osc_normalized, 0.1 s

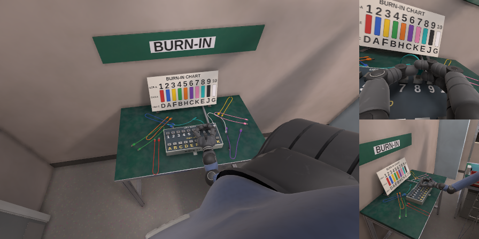R 565 -560 92, 83 -55 -10, -54 -83 14, 0, tips 0 -14 159, 15 -1 158, -15 16 162. Base. Head -35 50. Camera 114 -51 953, 53 -36 -77, -57 -82 0

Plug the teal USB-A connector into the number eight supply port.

[0.002, -0.006, -0.004, 0.004, 0.007, 0.006, 1.00, 0.000, 0.000, 0.000, 0.000, 0.000, 0.000, 0.000, 0.000, 0.000, 0.000, 0.000, 0.000, 0.000, 0.000]
